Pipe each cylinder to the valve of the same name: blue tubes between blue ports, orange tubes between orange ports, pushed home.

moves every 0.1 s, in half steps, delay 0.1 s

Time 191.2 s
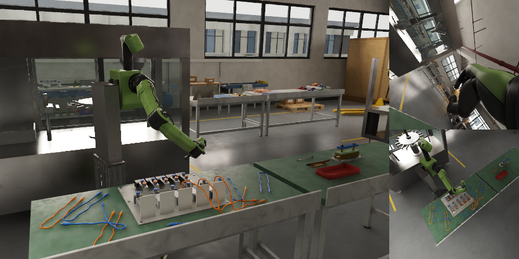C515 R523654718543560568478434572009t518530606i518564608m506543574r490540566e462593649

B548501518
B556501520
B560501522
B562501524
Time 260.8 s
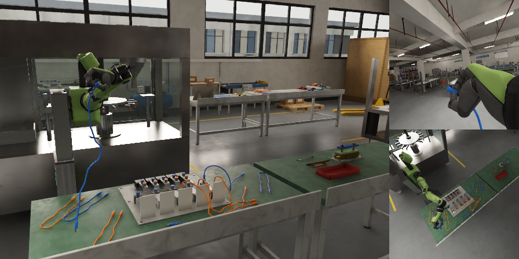C515 R408535539506550414422448464000t518536606i519556608m506545563r490544556e383555643

R433422512495510496500t501512494i503487491
R435422513494508495500
R437428514494506495500
R441434513495506496500t501514493i503485490m500500501
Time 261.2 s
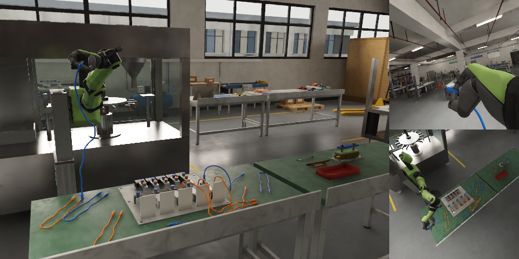C515 R396520541503547412419450470000t518536606i519556608m506545562r490544556e378549643

R446440513495506498500t501517490i504483487
R450444513495506498500t502519488i505481485
R458452512495504498500t502522486i505478483
R464460512496502498500t503524483i506477480
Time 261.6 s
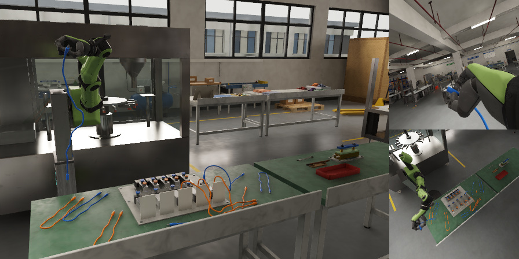C515 R383506544501543410416451476000t518536606i519556608m506545563r490544556e372542645

R469466510496502498500t504527481i507475478
R474472508t503524484i506477481m500501499r500500499
R482478507497502501500t502519488i505480484m500501498r500500498
R487484505t501515491i504483488r500501498
